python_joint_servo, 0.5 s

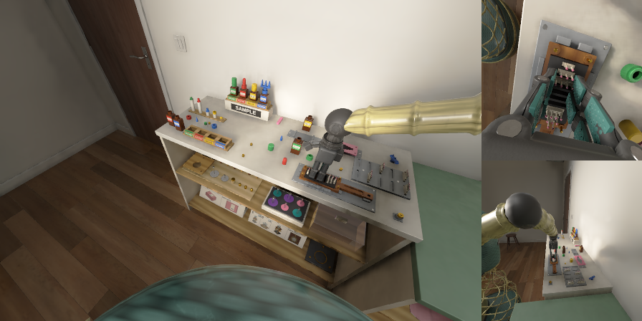R joints 124 44 46 118 -77 -63 -10, 652 -208 44, 1 0 -100, 94 -33 1, 27. Torso joints 592. Base. Head 10 45. Camera 130 13 592, 69 12 -71, 17 -99 0
arm.servo_j([2.159, 0.775, 0.798, 2.054, -1.341, -1.100, -0.168])
arm.gripper.move(0.027)
torso.move(0.592)
base.move(0.000, 0.000, 0.000)
head.move(0.168, 0.791)

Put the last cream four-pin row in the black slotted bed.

arm.servo_j([2.156, 0.773, 0.796, 2.053, -1.342, -1.096, -0.167])
arm.gripper.move(0.043)
